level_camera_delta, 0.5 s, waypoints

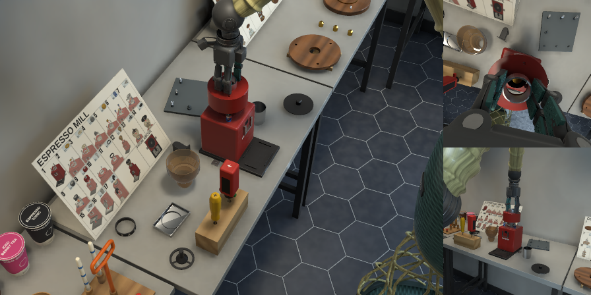R 13 1164 1273, 0 100 0, 45 0 89, 50. Base. Camera 1452, 0 75 66, 100 0 0

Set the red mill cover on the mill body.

R501509500500500500492 B500500500
